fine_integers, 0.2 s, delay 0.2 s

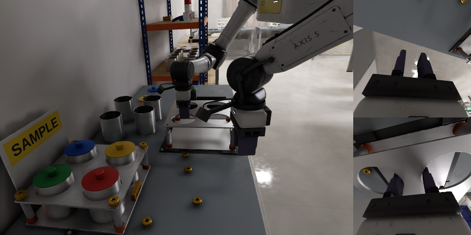R 408 63 97, -3 0 -100, -14 -99 0, 44. L 279 455 179, 0 0 -100, 0 -100 0, 29. Base. Camera 421 908 471, 3 -91 -42, -100 0 -5
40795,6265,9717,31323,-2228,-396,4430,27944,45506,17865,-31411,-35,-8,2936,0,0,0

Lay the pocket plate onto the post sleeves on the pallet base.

40806,6224,9244,31322,-2235,-557,3442,27963,45498,17866,-31414,-34,-10,2936,1,2,0
